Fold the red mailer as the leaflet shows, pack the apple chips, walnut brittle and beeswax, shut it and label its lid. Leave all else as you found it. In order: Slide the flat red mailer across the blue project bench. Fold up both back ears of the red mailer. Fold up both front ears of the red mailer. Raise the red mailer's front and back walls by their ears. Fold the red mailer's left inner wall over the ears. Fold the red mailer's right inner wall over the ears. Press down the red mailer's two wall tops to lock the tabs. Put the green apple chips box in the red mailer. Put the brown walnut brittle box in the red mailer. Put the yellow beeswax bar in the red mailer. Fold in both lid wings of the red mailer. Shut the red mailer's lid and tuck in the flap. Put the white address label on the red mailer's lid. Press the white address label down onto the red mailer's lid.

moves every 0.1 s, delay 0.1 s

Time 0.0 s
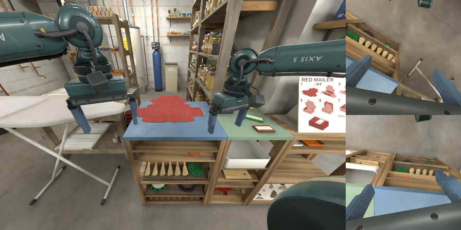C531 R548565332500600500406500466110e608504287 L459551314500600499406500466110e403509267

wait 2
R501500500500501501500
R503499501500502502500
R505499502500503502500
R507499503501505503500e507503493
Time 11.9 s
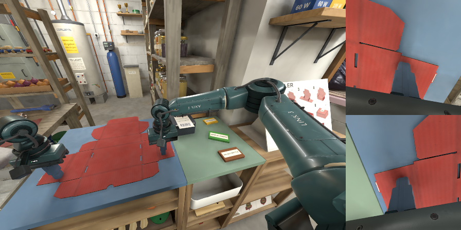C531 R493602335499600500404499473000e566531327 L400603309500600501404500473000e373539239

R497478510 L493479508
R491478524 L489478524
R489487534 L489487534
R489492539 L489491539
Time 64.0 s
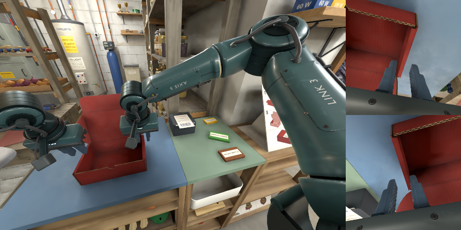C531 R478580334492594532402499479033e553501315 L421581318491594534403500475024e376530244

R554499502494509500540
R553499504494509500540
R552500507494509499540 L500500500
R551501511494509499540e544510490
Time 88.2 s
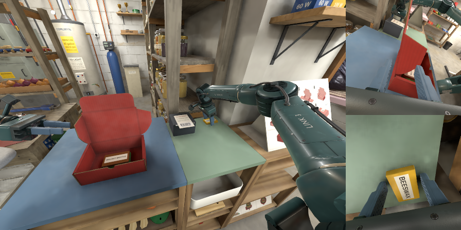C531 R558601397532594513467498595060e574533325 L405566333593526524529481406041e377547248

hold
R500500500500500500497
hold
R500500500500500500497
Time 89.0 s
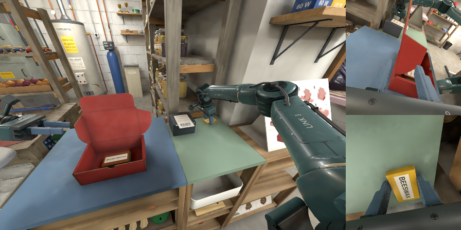C531 R558601397532594513467498595047e574533325 L405566333593526524529481406041e377547248

hold
R500500500500500500497
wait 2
R500492500501500501500
R500479500503500501500
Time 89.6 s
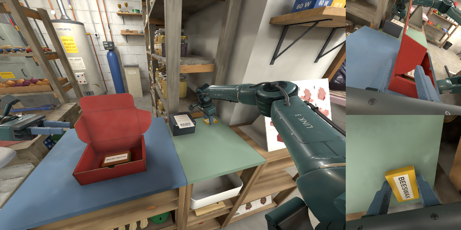C531 R558601397532594513467498595044e575533325 L405566333593526524529481406041e377547248

R500465499506499501500
R499455498508499502500
R494456492507497502500
R487467483505494501500
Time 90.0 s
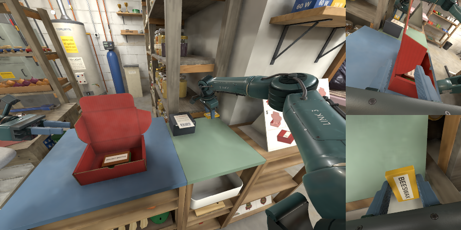C531 R558587397530593521467489594044e580526321 L405566333593526524529481406041e377547248

R478481473503490500500e516483487
R471492464500486499500
R467499459499484498500
R466501458498484498500
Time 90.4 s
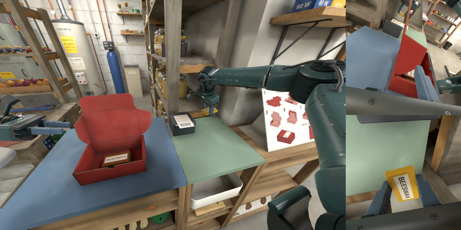C531 R547578384525592531450485585044e588519315 L405566333593526524529481406041e377547248

R466501457498484498500
R465500457498484499500
R465501457498484499500e494491499
R465501458499484498500
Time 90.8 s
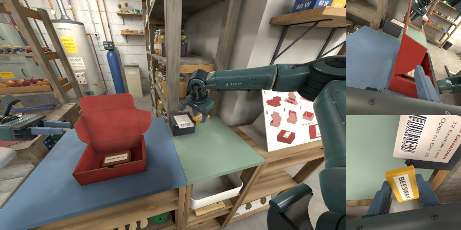C531 R531578365519592534430488571044e588516314 L405566333593526524529481406041e377548248

R465501457499484498500
R466501457498484499500
R465501459498483499500
R463501461498483498500e473488505
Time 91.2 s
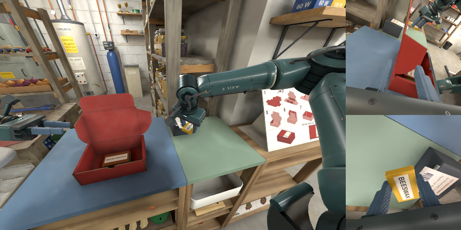C531 R516578346512592537415491551044e581512316 L405566333593526524529481406041e377547248

R460501465498484498500e466488505
R456500470499484498500e462491506
R452501476499484499500e458495506
R449501482498484499500e455497505
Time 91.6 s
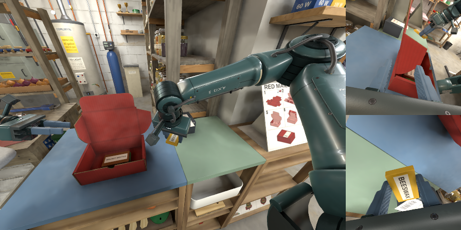C531 R497578331506592538404495528044e564507318 L405566333593526524529481406041e377547248

R448502485498483499500
R446501486499483499500
R446501488499483499500
R446502491499483499500
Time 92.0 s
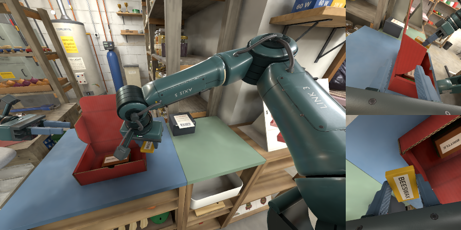C531 R477579325500593536400497506044e548508319 L405566333593526524530481406041e377547248

R447504496499484499500
R449507500499485499500
R460515502500488499500e467514495
R477527502500493500500e479515498
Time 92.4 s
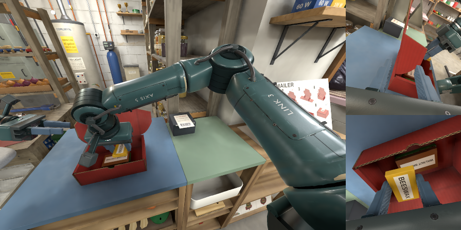C531 R451582322493594533402500480044e526515317 L405566333593526524530481406041e377547248

R490531502500497500500
R497526502
R500516502
R501507501
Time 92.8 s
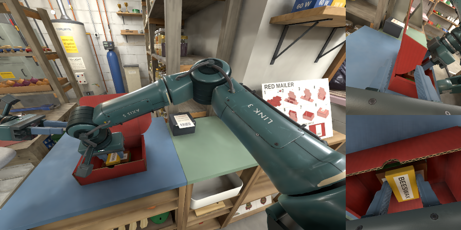C531 R446593323492594533403500475044e522520317 L405566333593526524530481406041e377547248

R501502500
hold
hold
R500498500498500500514
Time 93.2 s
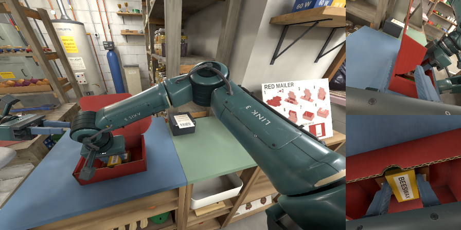C531 R447595323492594533403500475044e522521318 L405566333593526524530481406041e377547248

R500495501495500499500
R501489506490500497500
R502484509487500496500
R502488506490500498500
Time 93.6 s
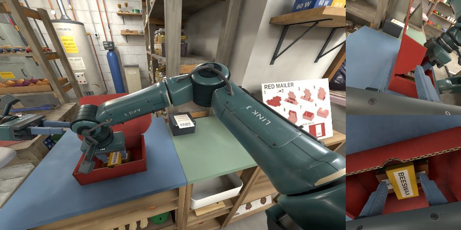C531 R447592324494597525403500475058e523522319 L405566333593526524530481406041e377547248

R501496502
hold
hold
R511500505496500499460
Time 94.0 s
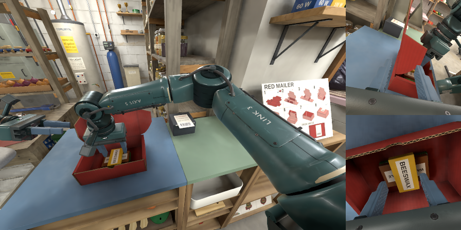C531 R447589326496599516403500475058e524523319 L405566333593526524529481406041e377547248

R522500509491500498460
R526501512490500498460
R524502511491500497460
R521506509494500498465
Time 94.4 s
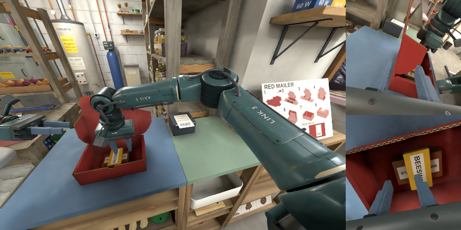C531 R455589329498600506403499475035e531525322 L405566333593526524530481406041e377547248

R516512507497500499500 L502500501
R510521504 L514500503500501500500
R505527502 L526500506500502500500
R502526501e499510502 L529500507500502499500
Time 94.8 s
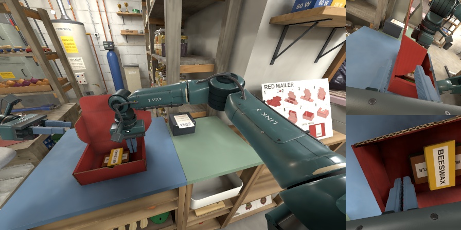C531 R462596332500600500403500475000e537530325 L410566334594526523529481406041e377548249

R500521500e498507501 L527500507500502499500
R499511500 L524500506500502500500
R500506500 L522500506
L521501506
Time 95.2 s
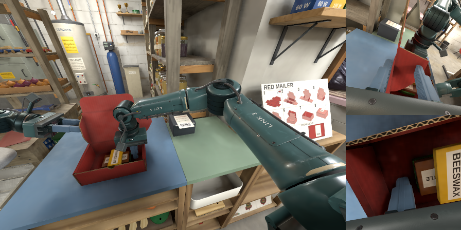C531 R462603332500600500403500475000e536532326 L421566337594526520525481405041e378548252

L519500505500501499500
L512500504
L504501502500500500500
hold
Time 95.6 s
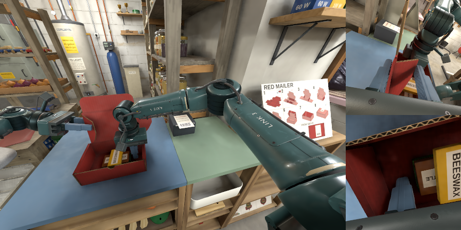C531 R462602332500600500403500475000e536532326 L428566338595525519524481405041e379549253

hold
L499500501
hold
L498500502
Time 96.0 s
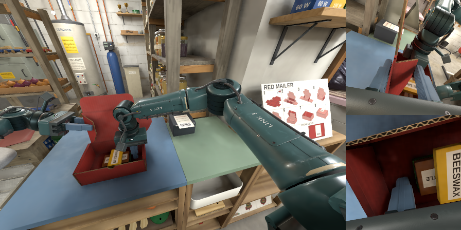C531 R463602332500600500403500475000e536532326 L428566338595525519525481405041e379549253

L498501502
hold
hold
L500501500503501501460
